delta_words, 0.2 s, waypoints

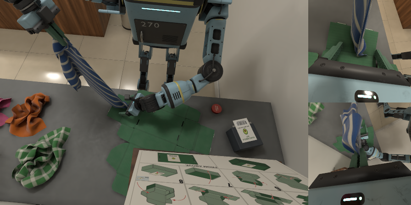R -298 460 459, 40 90 -15, 38 -1 92, 4. L -129 876 411, -65 71 26, 39 1 92, 96. Base. Camera 896, 3 90 44, 100 -3 0

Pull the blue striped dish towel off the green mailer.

R left 4 up 8 near 1 tipaway 0 close 4 L right 6 down 26 near 1 ccw 1 tipright 3 open 1 B500500500
